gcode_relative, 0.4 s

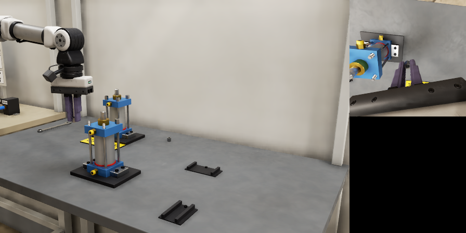R 531 -98 163, 0 0 -100, -33 94 0, 12. Base. Camera -179 -897 430, 82 52 -25, 53 -85 0

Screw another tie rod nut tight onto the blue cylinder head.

G91 G1 X-10.4 Y-53.9 Z42.8 A0.2 B-0.3 C31.4 S0.2
